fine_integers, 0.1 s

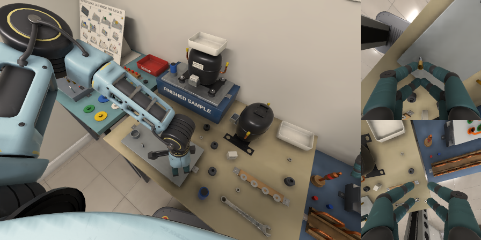R 315 -389 1035, 0 1 -100, -62 -79 -1, 24, tips 19 -20 131, 19 20 131, -19 20 131, -19 -20 131. L 302 61 861, 0 0 -100, 92 38 0, 6, tips 19 10 131, 19 -12 131, -19 -6 130, -19 6 130. Base. Camera 124 15 1379, 58 13 -80, 22 -97 0
31485,-38890,103492,-29640,10217,13,2400,1855,-1986,13085,1857,2034,13079,-1857,2002,13085,-1857,-2001,13128,30162,6076,86079,17452,26122,-19,573,1857,1001,13053,1857,-1192,13072,-1857,-614,13004,-1857,575,12989,0,0,0

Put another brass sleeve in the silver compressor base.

31492,-38883,103494,-29640,10217,13,2379,1855,-1958,13079,1857,2091,13101,-1857,1987,13075,-1857,-1973,13141,30150,6066,85795,17455,26116,-18,0,1857,418,12832,1857,-239,12702,-1857,55,12726,-1857,-159,12675,-4,1,-1
